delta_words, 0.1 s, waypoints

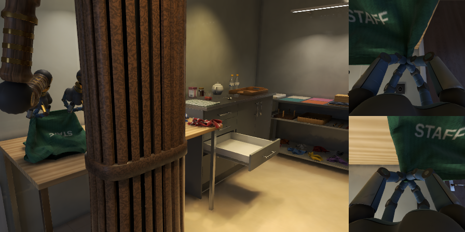R -615 285 1449, -51 71 49, -85 -49 -16, 8, tips 0 -14 174, 13 -2 173, 0 14 174, -9 4 172. L -757 286 1301, -50 72 48, -13 49 -86, 7, tips 0 13 174, 14 0 173, 0 -13 173, -7 2 171. Base. Camera 1319, 0 22 98, 100 0 0

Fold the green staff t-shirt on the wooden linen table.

R left 9 down 12 away 10 tipleft 1 close 8t500519486i471502477m500467474r529497476 L left 10 down 12 away 9 tipaway 1 tipleft 1 close 7t500480486i469500476m500532475r525498479 B500500500
